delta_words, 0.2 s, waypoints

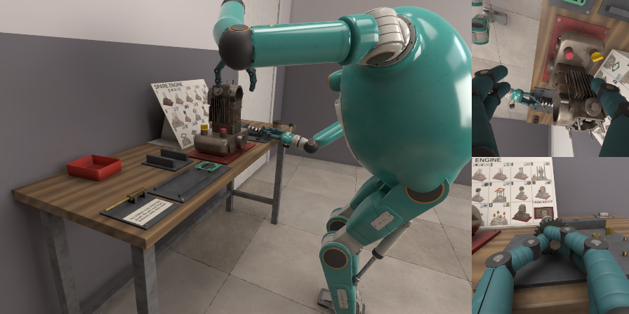R 167 345 1384, -86 -14 50, 50 -1 86, 0, tips 0 -9 144, 12 0 143, -12 14 147. L 2 90 1012, 7 97 25, -96 0 26, 103, tips 0 61 146, 12 -60 147, -12 -60 147. Base. Camera 1063, 1 33 94, 100 -4 0

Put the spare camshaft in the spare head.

R right 1 up 2 away 1 tipaway 0t500524486i500494497m500472486 L right 0 open 1t500500500i500500500m500500500 B500500500
